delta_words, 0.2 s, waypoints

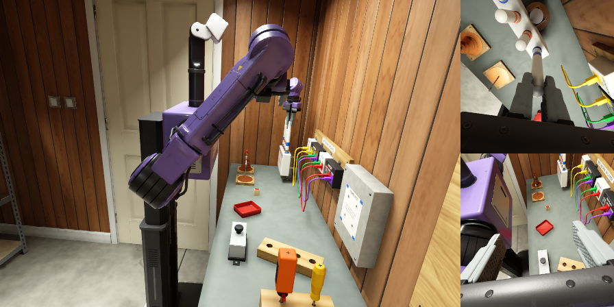R 84 64 690, 6 49 87, 100 0 -7, 94. L 363 268 1475, 0 100 0, 68 0 -73, 17. Base. Camera 642, 1 30 95, 100 -5 0

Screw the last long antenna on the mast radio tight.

R left 1 L right 0 cw 36 close 17 B500500500
